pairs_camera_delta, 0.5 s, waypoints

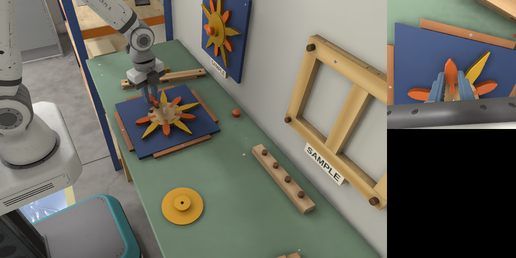R -142 -106 946, 4 69 73, 73 -52 45, 21. Camera 639, 0 -71 -70

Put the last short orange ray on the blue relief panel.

position x=+1 y=+4 z=+4 rotation rx=-0.1 ry=-0.4 rz=-0.3 grip=-21
